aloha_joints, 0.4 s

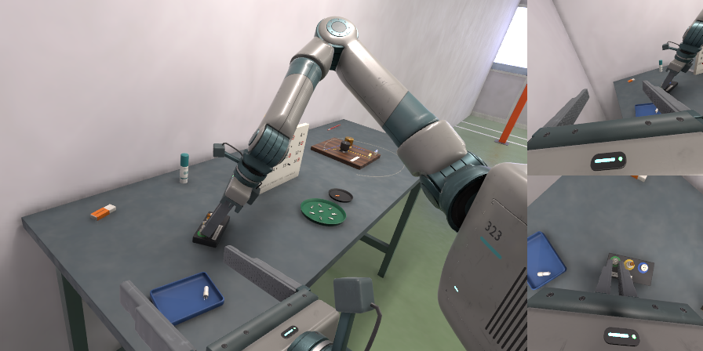R joints -42 134 26 130 69 -49 -86, 565 -341 39, 42 -8 -91, -20 -98 0, 14. L joints 39 15 -15 138 -132 79 3, 586 23 238, 64 -76 -14, -77 -62 -12, 128. Torso joints 604. Camera 567 323 527, -15 -88 -44, -98 9 15
[0.687, 0.262, -0.266, 2.400, -2.302, 1.374, 0.053, 1.00, -0.732, 2.332, 0.446, 2.268, 1.198, -0.856, -1.501, 0.11, 0.604]

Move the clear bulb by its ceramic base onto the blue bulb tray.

[0.687, 0.262, -0.266, 2.400, -2.302, 1.374, 0.052, 1.00, -0.734, 2.330, 0.448, 2.266, 1.201, -0.857, -1.505, 0.05, 0.604]
